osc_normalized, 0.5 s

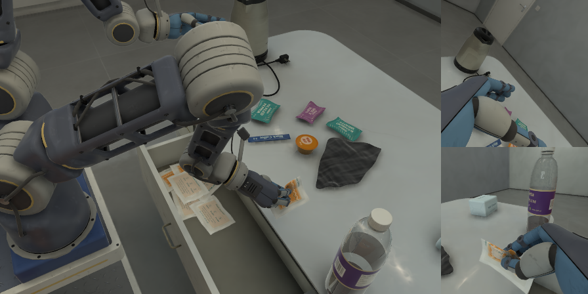R 668 -252 537, 76 0 -65, 7 -99 8, 0, tips 12 34 103, 20 43 105, 5 45 104, -9 36 47. L 668 70 799, 71 -69 -9, -65 -71 27, 81, tips 13 10 103, 18 -89 104, 3 -89 105, -11 -90 102. Camera 289 -636 1196, 35 62 -70, 88 -48 0

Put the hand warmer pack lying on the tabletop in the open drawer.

[-0.238, 0.037, 0.000, 0.094, -0.049, -0.494, 1.00, 0.000, 0.000, 0.000, 0.000, 0.000, 0.000, 0.000, 0.000, 0.000, 0.000, 0.000, 0.000, 0.000, 0.000, 0.000, 0.000, 0.000, 0.000, -1.00, 0.000, 0.000, 0.000, 0.000, 0.000, 0.000, 0.000, 0.000, 0.000, 0.000, 0.000, 0.000]
